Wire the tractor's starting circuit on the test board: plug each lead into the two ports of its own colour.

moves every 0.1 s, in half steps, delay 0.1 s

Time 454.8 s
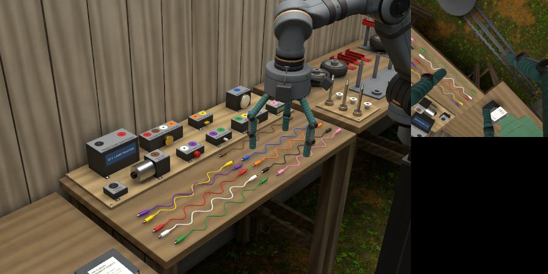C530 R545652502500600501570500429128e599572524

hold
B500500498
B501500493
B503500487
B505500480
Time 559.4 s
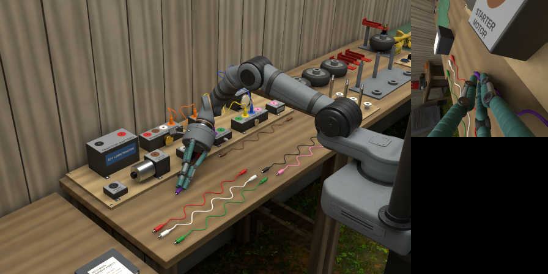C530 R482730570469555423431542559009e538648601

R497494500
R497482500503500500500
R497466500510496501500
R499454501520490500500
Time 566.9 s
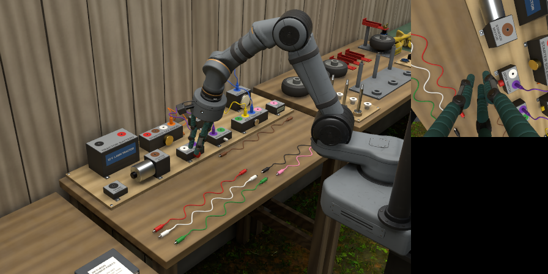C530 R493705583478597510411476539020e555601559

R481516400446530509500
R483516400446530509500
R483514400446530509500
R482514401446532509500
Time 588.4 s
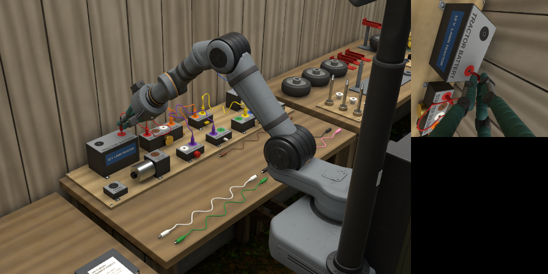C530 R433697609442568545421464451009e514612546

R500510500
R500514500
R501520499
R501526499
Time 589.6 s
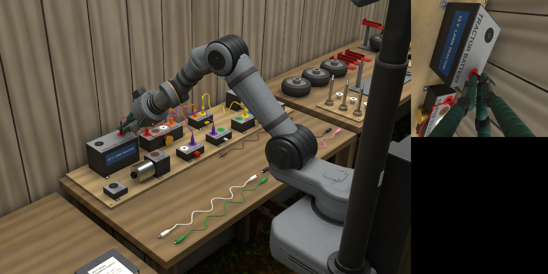C530 R433701609440565546421463450009e513614548

R499498501
hold
hold
hold
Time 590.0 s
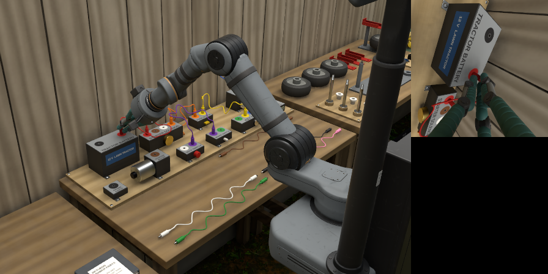C530 R433700609442568545420464451009e513613547

hold
R499496501
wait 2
R499496501501500501512
hold
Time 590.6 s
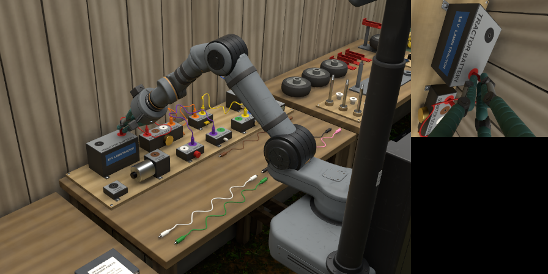C530 R433700609442568545420464451009e513613547

hold
hold
hold
hold
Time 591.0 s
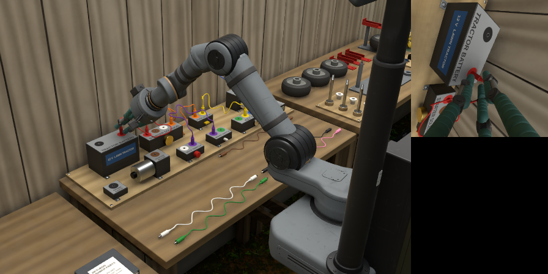C530 R433700609442568545421464451021e513613547

R506496494
R515488487
R529476478497502500500
R541470470494504500500
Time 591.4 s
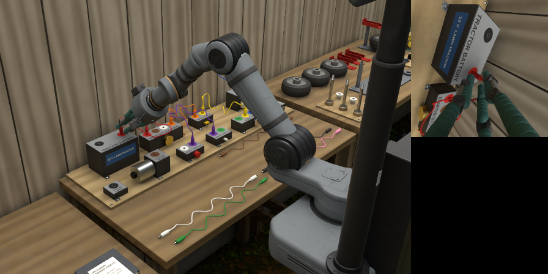C530 R434699608442568545421464451021e514611546

R545470460484508499500
R545478451470516499500
R546490442460524500500
R546502427453530499500
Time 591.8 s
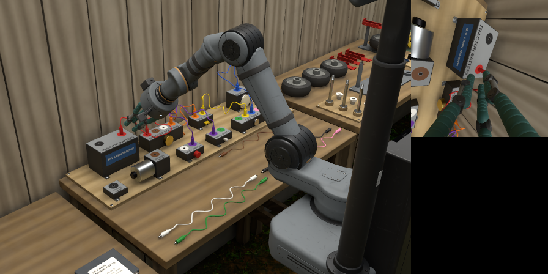C530 R444692599445573541417459461021e523604541

R546512419449532498500
R544520418448532499500
R543524419448532499500
R542524420448530499500
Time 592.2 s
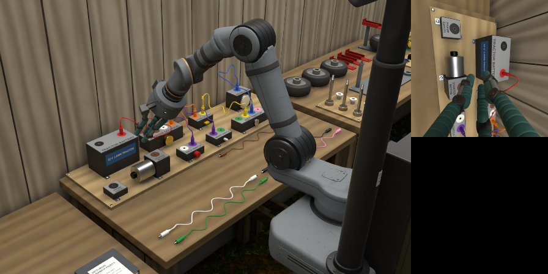C530 R454694583452584525413451497021e529599535

R542524420448530499500e527494510
R542524420448532499500
R543526422448532499500
R540526419446530501500
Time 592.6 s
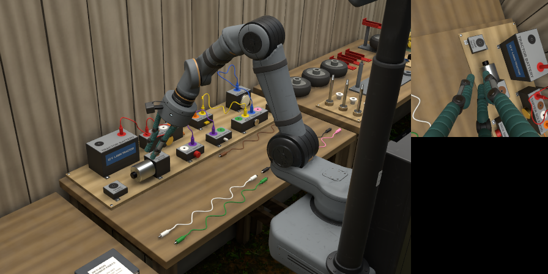C530 R463699566456590503417457535021e534597535

R540524422449530501500
R543524422449532501500
R543524422448530499500
R542526423448530499500
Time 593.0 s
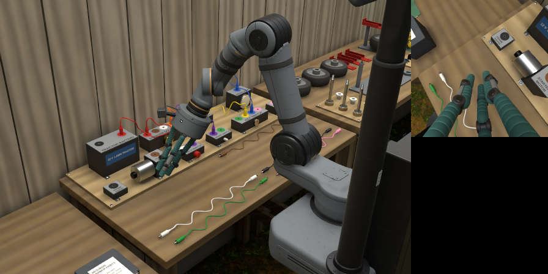C530 R472704548453586480430477567021e538597538

R532522439458526500500
R521512462475516500500
R513506479484508499500
R510506484487506499500
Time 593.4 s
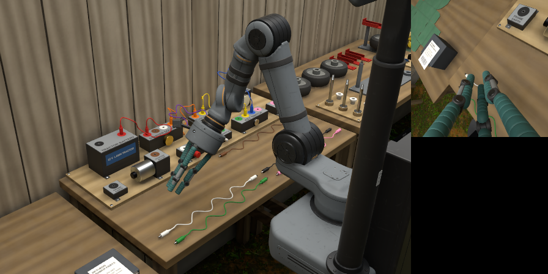C530 R479708535447578465444499583021e538598543

R508508486489506500500
R507506487489506500500e503508520
R508504486489506500500e517510522
R511504483489506500500e520510517
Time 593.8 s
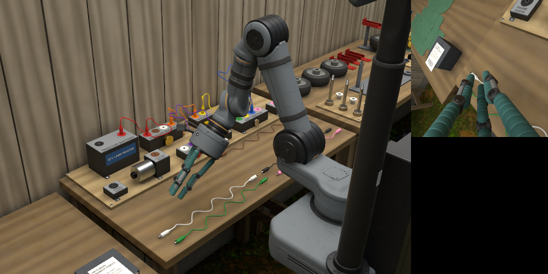C530 R480710532446574461448506585021e537600546

R513504481489506500500e513508513
R510506479489506500500e503510511
R512512470482510502500e503522517
R519518460475516500500e500536517
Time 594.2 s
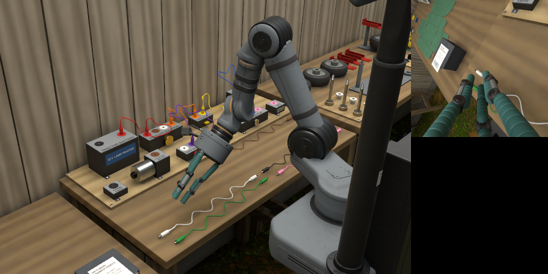C530 R483711528444571458452514587021e540602549

R524520456469518500500e497542514
R512526456469520500500e486552509
R501534462469520500500
R494534472477514500500
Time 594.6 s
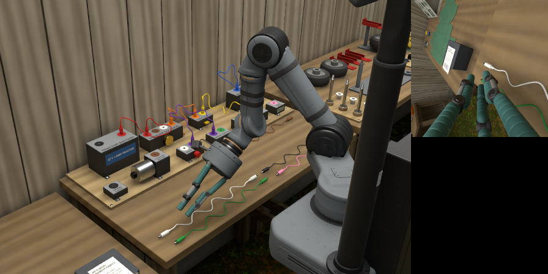C530 R486715519437562452464532588021e539611551

R489528483489506500500
R491516492
R497506497
R500500500500500500500
